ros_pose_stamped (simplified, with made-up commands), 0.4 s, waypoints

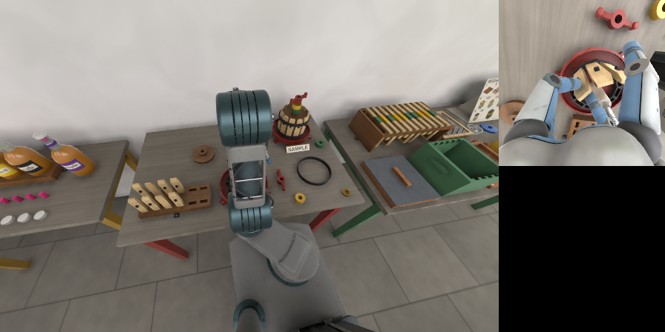R 490 49 157, -7 -10 -99, -85 53 0, 13, tips 0 -15 157, 97 0 156, 0 17 157, -98 0 156. Base. Head -12 54. Camera 12 148 760, 58 -12 -81, -21 -98 0
pose: {position: {x: 0.4905, y: 0.0485, z: 0.1575}, orientation: {x: 0.484, y: -0.873, z: 0.027, w: 0.054}}
gripper: {position: 0.0133}
thumb: {thumb_x: 0.0000, thumb_y: -0.0150, thumb_z: 0.1565}
index: {index_x: 0.0973, index_y: 0.0000, index_z: 0.1561}
middle: {middle_x: 0.0000, middle_y: 0.0172, middle_z: 0.1566}
ring: {ring_x: -0.0976, ring_y: 0.0000, ring_z: 0.1559}
base: {forward: 0.0000, left: 0.0000, turn_left: 0.000}
head: {pan: -0.209, tilt: 0.942}

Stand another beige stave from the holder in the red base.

pose: {position: {x: 0.4902, y: 0.0629, z: 0.1975}, orientation: {x: 0.436, y: -0.898, z: 0.025, w: 0.055}}
gripper: {position: 0.0203}
thumb: {thumb_x: 0.0000, thumb_y: -0.0205, thumb_z: 0.1575}
index: {index_x: 0.1157, index_y: 0.0000, index_z: 0.1448}
middle: {middle_x: 0.0000, middle_y: 0.0192, middle_z: 0.1567}
ring: {ring_x: -0.1165, ring_y: 0.0000, ring_z: 0.1443}
base: {forward: 0.0000, left: 0.0000, turn_left: 0.001}
